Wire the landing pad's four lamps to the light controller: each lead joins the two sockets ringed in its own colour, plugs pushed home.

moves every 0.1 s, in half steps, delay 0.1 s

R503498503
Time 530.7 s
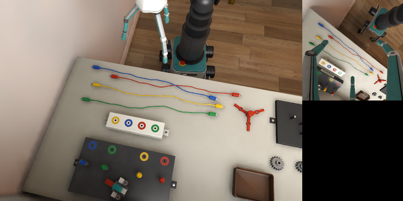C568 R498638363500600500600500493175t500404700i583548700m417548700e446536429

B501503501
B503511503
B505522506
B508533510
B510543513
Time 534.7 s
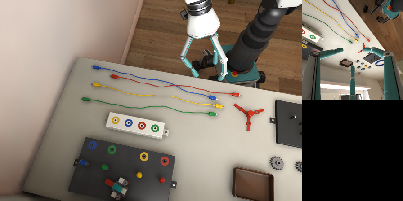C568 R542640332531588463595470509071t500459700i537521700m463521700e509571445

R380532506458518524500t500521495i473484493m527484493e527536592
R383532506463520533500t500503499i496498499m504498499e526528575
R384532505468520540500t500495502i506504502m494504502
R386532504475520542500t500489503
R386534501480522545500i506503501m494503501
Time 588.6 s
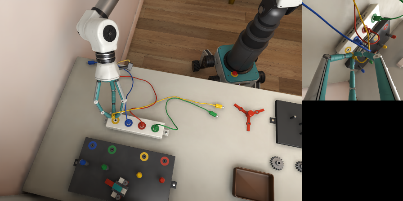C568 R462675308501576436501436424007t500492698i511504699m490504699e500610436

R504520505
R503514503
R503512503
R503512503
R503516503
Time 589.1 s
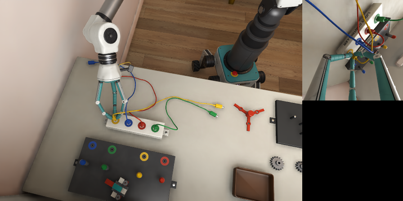C568 R462679308502572431501431428007t500493698i511505699m490505699e501613438

R503518503
hold
hold
hold
R503504503
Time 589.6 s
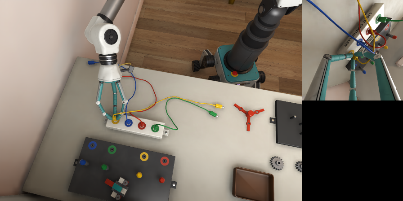C568 R462681308502572430501430428007t500495697i511507699m490507699e501613438

R503496500504496502500t500499500i492495497m507495497
R503484500506486511500t500491501i500500499m499499499
R502474496508472522500t500486502i506503500m494503500
R504464492512448539500t500488502i507505501m493505501e492494462
R504458489518426556500e491490448
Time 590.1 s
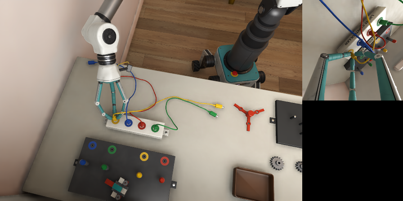C568 R462679308503574433514433427020t500483699i514508699m486508699e501612437

R505466488521414566500e491488440
R504476489522410567500e493484438
R505484491520420562500i500499500
R506490495515434550500
R504494499510458531500
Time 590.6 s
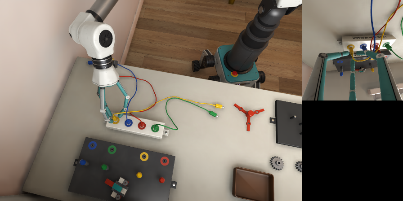C568 R463674306503585447578465449028t500480700i518510700m482510700e499609427

R503496500506480516500
R501496502
hold
hold
hold
R502498506t500505500i495498500m504497500
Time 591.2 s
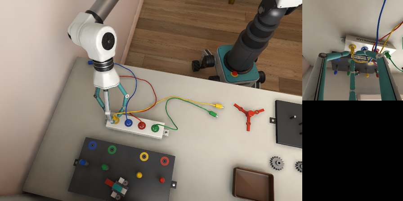C568 R463674305501587450588475459028t500480700i518510700m482510700e499608424

R502500509
Rt500505500i495498500m505497500
Rt500505500i495497500m505498500
Rt500505500m505498500
Rt500505500i495497500m505497500
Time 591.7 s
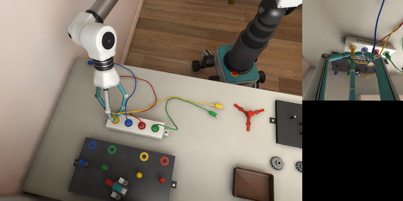C568 R463675306501587450588475458012t500488700i511506700m489507700e499608425

R503496500t500505500i495497500m504497500
R504498499t500505500i495497500m504497500
R503500497t500500499i500500499m505497500
R503504497i500499499m505497500
R502508499t500504499i495496498m504498498
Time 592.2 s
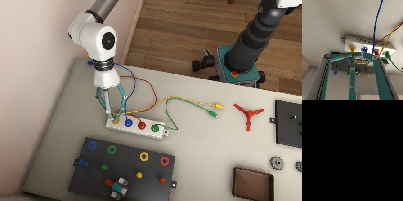C568 R463675306501587450588475458004t500491699i508506700m494503700e499608424

R501510502t500511497i487492495m510494494
R500516503t500516495i480487492m517490491
R500522503t500517494i478485490m520488490
R500528503
R498532504
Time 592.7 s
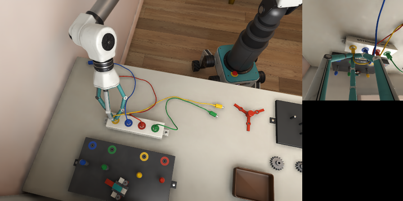C568 R462676306501586450587475458002t500494698i506509700m495504699e499608424

R500532503
R501528502
hold
R503526503
hold
hold
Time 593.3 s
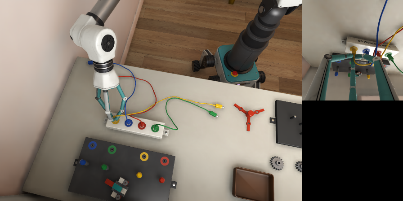C568 R461677306501586449587475459002t500496697i503512700m496504699e499608424

R505512503
R505502503
R505494503
R505490503
hold
hold
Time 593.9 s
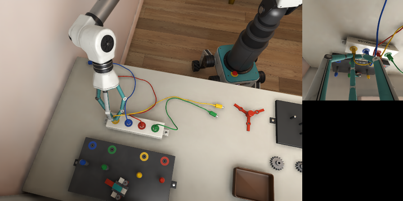C568 R462677306501587450588475459001t500495698i503511700m496503699e499608423

R504492505t500510497i488484493m512493494
Rm512493494
hold
Rt500511496i487484493m513492494
hold
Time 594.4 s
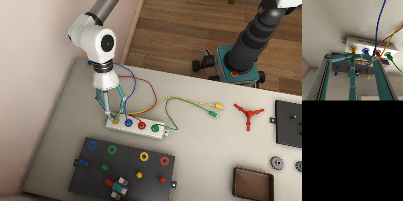C568 R462676306501587450588475458000t500494699i501508699m497502699e499608424

Rt500513495i487486492m515491493
Rt500510496i490488494m512493494
R503492503t500496499i504496498m498501498
Rt500481500i519505500m483510500
R502490506t500477501i524508501m477513501
R502488509498498501500t500482501i524508501m481511502
R504484507498494504500i510504501
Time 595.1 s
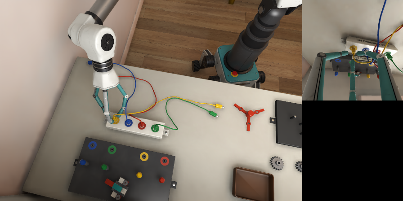C568 R462676306501587450587475458038t500474699i521513699m479512699e499608424

R504476507496490508500i502501500e499508506
R505466509494484515500e501510517
R504454515491476523500e503510529
R505442519490468532500e504508536
R502438527490462542500e507508549
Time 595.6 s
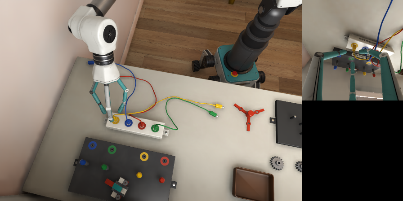C568 R462669308498585447594483469048t500470699i527515700m474515699e499609428

R499442537491460549500e509510558
R493454548492458553500e512514565
R484470560495458556500
R481486568499458558500
R478496570503460560500
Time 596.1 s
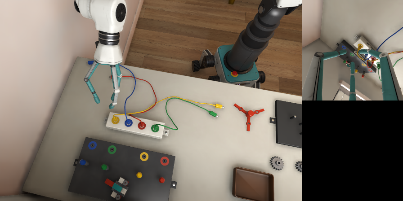C568 R459659316484578440598520499048t500470699i527515700m474515699e502611442

R476502572507460559500e525514570
R476506572510462559500e525512565
R477510569514464558500e526512559
R477514569519466560500
R475516567521466560500
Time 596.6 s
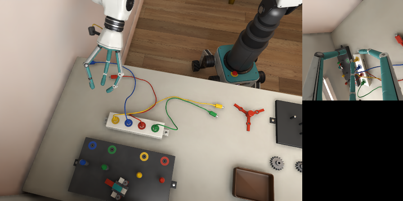C568 R452661331468572438576558528048t500470699i527515700m474515699e508613458

R477516566526466559500
R477518566527468558500
R477520566532470557500e519484536
R476522564535472554500e519484536
R477522563536472553500
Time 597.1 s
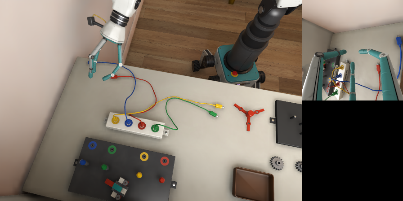C568 R446665345452566442536575556048t500470699i527515700m474515699e513610470

R476526562541472552500
R476528562544474550500
R476528559547474547500
R476530559548474546500
R479532556551476543500e498472494
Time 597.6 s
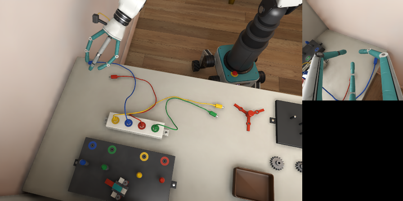C568 R439671359439563452496558581048t500470699i527515700m474515699e517604475

R479534553553476542500e494476489
R481534547556476539500e488474479
R484534540558476535500e480470467
R487532531561478533500
R491532523561478530500
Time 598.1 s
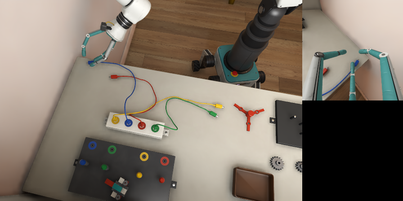C568 R434679371428560464467516593048t500470699i527515700m474515699e516597474

R496528514561478527500
R499524508563478523500
R501518504558482520500e468476430
R501512502546486514500
R501506502528492508500
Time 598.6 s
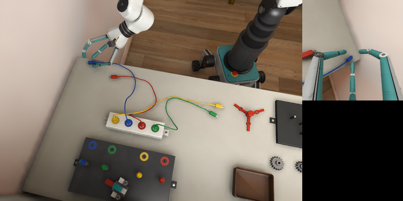C568 R432684374422559479454468583048t500470699i527515700m474515699e510589462

hold
R503498500
hold
R503498500500500500500
hold
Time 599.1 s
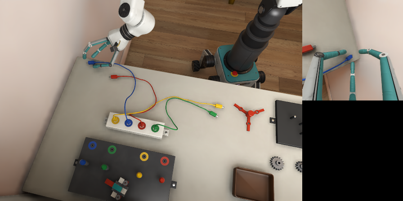C568 R432685374421559482453460579048t500470699i527515700m474515699e508588458

R501498502500502500500t500502500i498499500m502499500
R500508503500512500500t500508500i493496500m507496500
R497520503501524502500t500512500i490494500m510494500
R497526503501526502500t500512500i490494500m510494500
R498526501501522502500t500512500i489494500m510494500
R500518503t500502499i497498499m503498499
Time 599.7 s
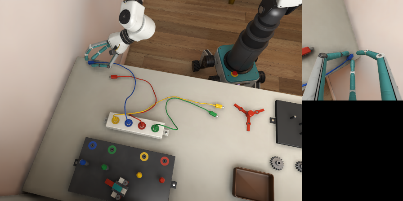C568 R431688375420559491461460583025t500482699i517510700m484509699e506591453

R503510503t500506498i491495497m509495497
Rt500509497i489494496m511493496
hold
R501498502m509491497
Rm509490496
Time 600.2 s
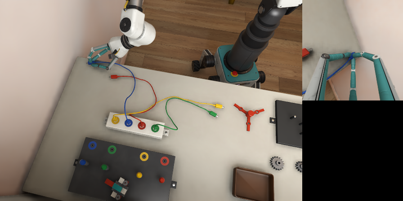C568 R431691375419558495466459585007t500489698i505503697m491508698e504593449

hold
Rm508490496
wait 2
R503490500497502500500
R502478496492502499500
R504462483482504497500m508489496e505506519
R506446466472506497500e506510523
R510438443462510495500e503518516
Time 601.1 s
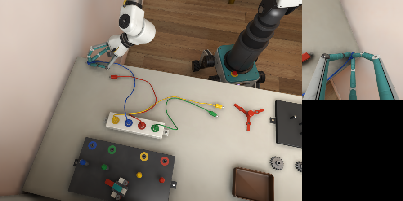C568 R431687373420559493467465588006t500488699i505503697m491507699e505592451

R513436424452514493500e499526506
R514438410443516488500e497532500
R513442403438518484500i497499498m508489495e495538494
R514448400435518478500e492540484
R514452398436518476500e490540475
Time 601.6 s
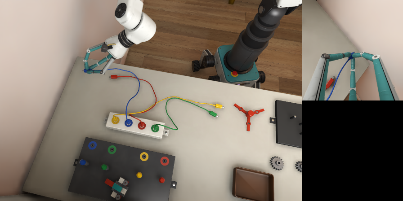C568 R434675355423560479476504597006t500488699i504503696m491507699e505597454

R515458396437520471500e488538466
R515462396439520467500t500508497i498500500m507488496e487538459
R516466394442520465500e486536452
R514468392444522463500
R513470390446522459500
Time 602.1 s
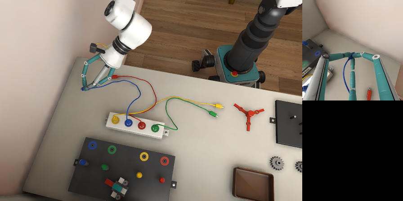C568 R437668331432563462497549587006t500488698i504503696m490506699e503606447

R513474390450524456500
R513480390453524453500i496497498m511493496
R513484390456524450500
R514492392459526448500
R512498399461528447500
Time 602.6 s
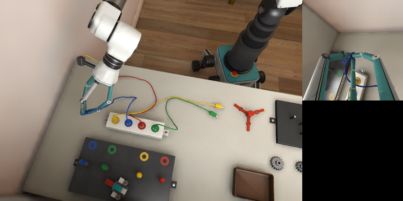C568 R440664306447568450533571562006t500488698i504502696m491508699e500608432

R511508410467530444500
R509514420471530443500
R507522437476532442500
R504528452478534443500
R501530470483536442500
